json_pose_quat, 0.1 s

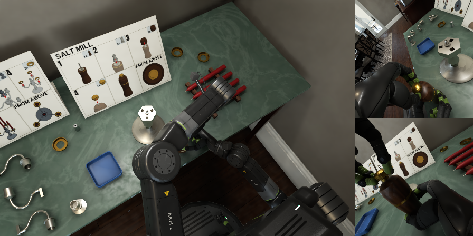R 436 -55 62, 32 88 -34, 94 -34 0, 38, tips 16 21 124, 23 73 125, 6 74 125, -10 43 56, -22 42 51. L 437 -54 177, 0 1 -100, 11 -99 -1, 20, tips 14 -28 124, 24 -65 126, 7 -62 125, -10 -42 56, -22 -42 51. Base. Camera 170 187 1055, 33 -25 -91, -50 -86 6
{"right": {"position": [0.436, -0.055, 0.062], "rotation": [0.331, -0.671, -0.469, -0.470], "gripper": 0.038, "thumb": [0.016, 0.021, 0.124], "index": [0.023, 0.073, 0.125], "middle": [0.006, 0.074, 0.125], "ring": [-0.010, 0.043, 0.056], "little": [-0.022, 0.042, 0.051]}, "left": {"position": [0.437, -0.054, 0.177], "rotation": [0.006, -0.998, -0.055, -0.001], "gripper": 0.020, "thumb": [0.014, -0.028, 0.124], "index": [0.024, -0.065, 0.126], "middle": [0.007, -0.062, 0.125], "ring": [-0.010, -0.042, 0.056], "little": [-0.022, -0.042, 0.051]}, "base": [0.000, 0.000, 0.000]}

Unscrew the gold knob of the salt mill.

{"right": {"position": [0.437, -0.055, 0.061], "rotation": [0.330, -0.670, -0.469, -0.472], "gripper": 0.023, "thumb": [0.018, 0.055, 0.112], "index": [0.021, 0.053, 0.119], "middle": [0.005, 0.057, 0.120], "ring": [-0.011, 0.042, 0.056]}, "left": {"position": [0.435, -0.054, 0.176], "rotation": [0.007, -1.000, 0.014, -0.001], "gripper": 0.022, "thumb": [0.014, -0.027, 0.124], "index": [0.024, -0.067, 0.126], "middle": [0.007, -0.064, 0.125], "ring": [-0.011, -0.043, 0.056], "little": [-0.021, -0.041, 0.052]}}
